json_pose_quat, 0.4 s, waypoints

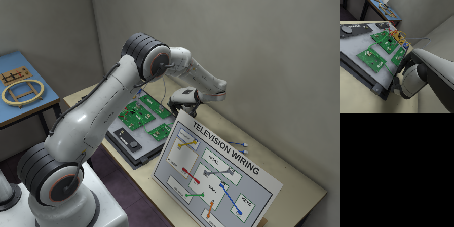R 662 225 52, 9 11 -99, -14 99 9, 6, tips 24 47 154, 25 87 156, 9 61 105, -14 57 94, -30 55 85. Base. Camera 9 -507 967, 47 58 -67, 78 -63 0
{"arm": {"position": [0.662, 0.225, 0.052], "rotation": [0.049, -0.069, 0.995, 0.050], "gripper": 0.006, "thumb": [0.024, 0.047, 0.154], "index": [0.025, 0.087, 0.156], "middle": [0.009, 0.061, 0.105], "ring": [-0.014, 0.057, 0.094], "little": [-0.030, 0.055, 0.085]}, "base": [0.000, 0.000, 0.000]}

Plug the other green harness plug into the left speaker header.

{"arm": {"position": [0.672, 0.209, 0.091], "rotation": [0.054, 0.035, 0.997, 0.045], "thumb": [0.024, 0.047, 0.155], "index": [0.025, 0.086, 0.157], "little": [-0.030, 0.056, 0.085]}}
